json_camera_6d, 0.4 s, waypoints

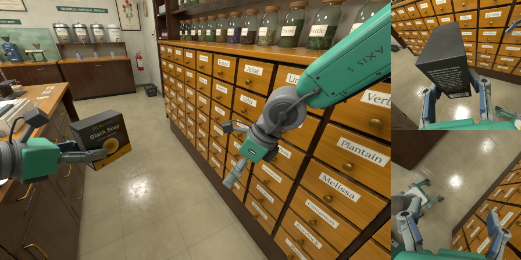R 116 111 461, -28 72 64, 55 -42 72, 116. L -246 48 399, 48 -2 88, 85 27 -46, 49. Base. Camera 442, 0 -86 -51
{"right": {"position": [0.116, 0.111, 0.461], "rotation": [-0.786, -0.554, 0.275, 0.550, -0.421, 0.721], "gripper": 0.116}, "left": {"position": [-0.246, 0.048, 0.399], "rotation": [0.227, -0.963, -0.142, 0.846, 0.267, -0.461], "gripper": 0.049}, "base": [0.000, 0.000, 0.000]}

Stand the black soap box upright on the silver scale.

{"right": {"position": [0.115, 0.111, 0.459], "rotation": [-0.785, -0.556, 0.273, 0.550, -0.423, 0.720], "gripper": 0.116}, "left": {"position": [-0.246, 0.048, 0.397], "rotation": [0.225, -0.963, -0.145, 0.847, 0.267, -0.460], "gripper": 0.043}, "base": [0.069, -0.021, 0.144]}
